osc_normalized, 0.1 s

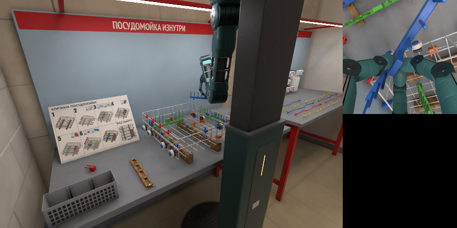R 367 -173 230, 6 -3 -100, -59 81 -6, 5, tips 0 -17 152, 6 4 149, -6 4 148. Base. Camera -478 595 505, 81 -47 -34, -51 -86 -4

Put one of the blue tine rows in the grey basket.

[-0.030, 0.145, 0.005, -0.007, 0.001, 0.105, 0.98, 0.000, 0.000, 0.000, 0.000, 0.000, 0.000, 0.000, 0.000, 0.000, 0.000, 0.000, 0.000]
